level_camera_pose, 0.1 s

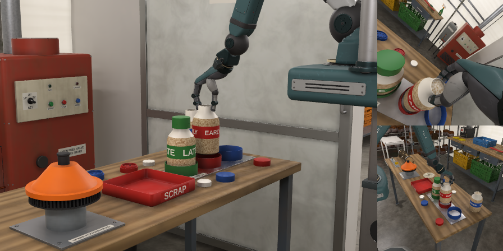R 55 225 1636, 0 100 0, -73 0 68, 44, tips 15 15 124, 21 74 125, 4 74 126. Camera 430, 0 17 98, 100 0 0
R514556659500600500427500568044t500500500i500500500m500500500

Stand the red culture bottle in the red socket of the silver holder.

R514556659500600500427500568029t501524495i499484496m500491497
